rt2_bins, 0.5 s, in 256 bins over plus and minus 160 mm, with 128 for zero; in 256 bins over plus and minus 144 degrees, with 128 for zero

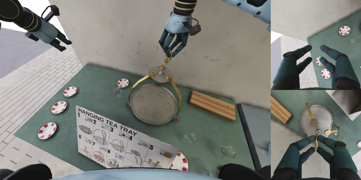R 511 -142 402, 0 2 -100, -29 96 2, 2, tips 18 -7 130, 19 11 130, -19 8 130, -19 -10 130. L 579 328 408, 64 0 -77, -54 -71 -45, 21, tips 19 18 131, 19 -18 131, -19 -18 131, -19 18 131. Base. Head 0 52. Camera 129 2 634, 61 0 -79, 0 -100 0

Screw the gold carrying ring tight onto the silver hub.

0 126 133 118 128 128 130 255 128 128 128 128 128 128 128 128 128 128 128 128 128 128 128 128 128 128 208 128 128 128 128 128 128 128 128 128 128 128 128 128 128 128 128 128
